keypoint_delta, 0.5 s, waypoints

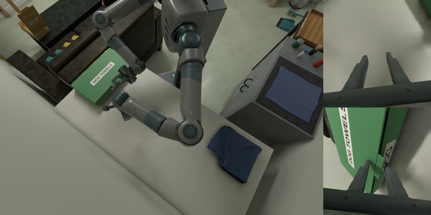R -312 1040 572, -74 67 -5, 62 65 -44, 37. L -192 924 282, -11 99 3, -42 -7 91, 46. Base. Camera 1112, 3 94 34, 100 -3 0

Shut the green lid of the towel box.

R500506499502504500497498504 L500500500 B500500500
